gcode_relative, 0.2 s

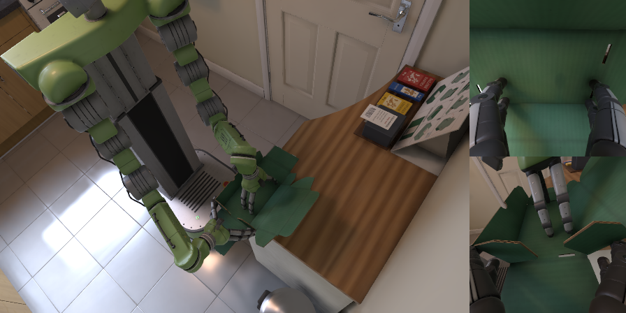R 505 -96 815, -4 88 -46, 99 -1 -11, 126, tips 18 -97 130, 18 97 133, -18 90 137, -18 -89 138. L 527 23 819, 17 0 -99, -1 100 0, 126, tips 19 74 147, 18 -73 147, -18 -74 147, -18 74 147. Base. Camera 903 -319 1962, -42 31 -85, 76 64 -14

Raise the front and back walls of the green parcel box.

T1 G91 G1 X-2.0 Y4.2 Z6.5 A7.9 B-2.1 C-0.5 S126.1
T2 G91 G1 X0.0 Y0.0 Z0.0 A0.0 B0.0 C0.0 S115.9
